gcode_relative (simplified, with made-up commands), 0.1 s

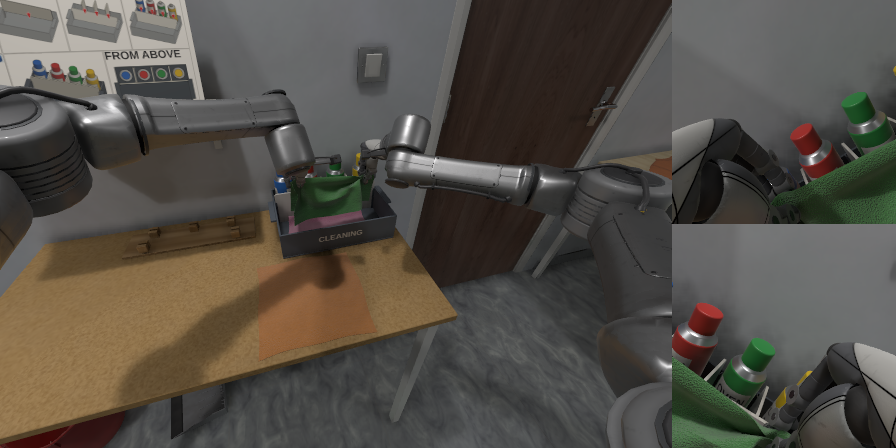R 789 -284 170, 25 7 -96, 97 -1 25, 0, tips 17 39 135, 26 53 136, 5 55 137, -11 51 131. L 778 -94 180, 30 -7 -95, -95 -3 -30, 0, tips 19 -50 131, 25 -63 135, 7 -58 135, -11 -54 132. Base. Head -15 38. Camera 140 -25 545, 76 -20 -62, -26 -97 0

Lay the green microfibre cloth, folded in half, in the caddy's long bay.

T1 G91 G1 X7.3 Y0.0 Z-8.3 A-0.1 B-1.6 C0.0 S0.0
T2 G91 G1 X8.0 Y0.3 Z-8.0 A0.2 B-1.8 C0.2 S0.0
T2 M100 (middle) 0.0 1.2 0.3
